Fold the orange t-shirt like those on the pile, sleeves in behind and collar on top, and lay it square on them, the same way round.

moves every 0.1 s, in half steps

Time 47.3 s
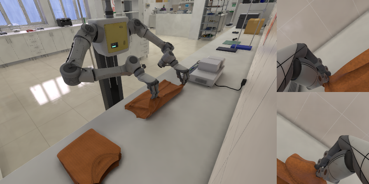C533 R520612410521596480568471433000t517541635i526553635m505552635r489551631e405575417 L582627471521596480432529567000t518453634i527444636m506445636r489448632e571593586

Rt507546473 Lt506459474
Rt507546473 Lt506459474
Rt507546473 Lt506459474
Rt507546473 Lt506459474
Rt507546473 Lt506459475
Rt507546473 Lt506459474
Rt507546473 Lt506459475
Rt507546473 Lt506459475
Rt507546473 Lt506459475
Rt507546473 Lt506459475
Rt507546473 Lt506459475
Rt507546473 Lt506459475
Rt507546473 Lt506459475
Rt507546473 Lt506459475
Rt507546473 Lt506459475
Rt507546473 Lt506459475
Rt507546473 Lt506459475
Rt507546473 Lt506459475
Rt507546473 Lt506459475
R497498503t507546473 L497498503t506459475
R493500506498500499500t507546473 L497498503499500498500t506459475
R487504512497500497500t507546473 L495500505497500497500t506459475
R480510520495500495500t507546473 L492500508495500495500t506459475
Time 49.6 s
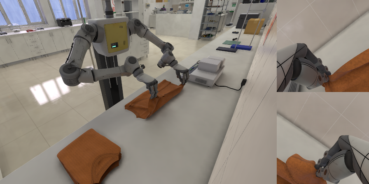C533 R518613412522595478568469433000t517541635i526553635m505552635r489551631e403576418 L581627471522595478433531567000t518452634i527444636m506445636r489448632e570594586

R472514526494500493500t507546473 L490500511492500494500t506459475
R465520532492500492500t507546473e471526514 L489504513492500492500t506459475
R462526535491500490500t507546473e468530519 L487506514491500490500t506459475
R462530537491500490500t507546473e466534521 L487508514491500490500t506459475
R464532535492500492500t507546473 L489508511491500490500t506459475
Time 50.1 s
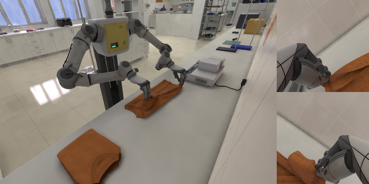C533 R509620420530591471565458436000t517541635i526553635m505552635r489551631e394583422 L579628474530591471435541564000t518452634i527444636m506445636r489448632e567598591

R466534534492500492500t507546473 L489510513492500492500t506459475
R468538534492500492500t507546473 L489512513492500492500t506459475
R467542532492500492500t507546473 L489516513492500492500t506459475
R470540529492500494500t507546473 L490516511492500492500t506459475
R475534523494500493500t507546473e479522522 L492514510494500493500t506459475
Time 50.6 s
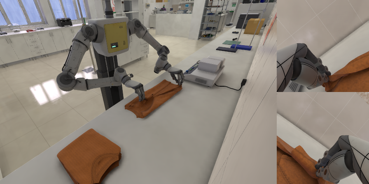C533 R501630428536586464561449440000t517542635i526553635m505552635r489551631e385593430 L577632476536586465439551561000t518452634i527445636m506445636r489448632e563603596

R482528517497500495500t507546473 L494512508495500497500t506459475
R489520511t507546473 L495508505498500499500t506459475
R494510508t507546473 L497504503498500499500t506459475
Rt507546473 L499500502t506459475
Rt507546473 Lt506459475
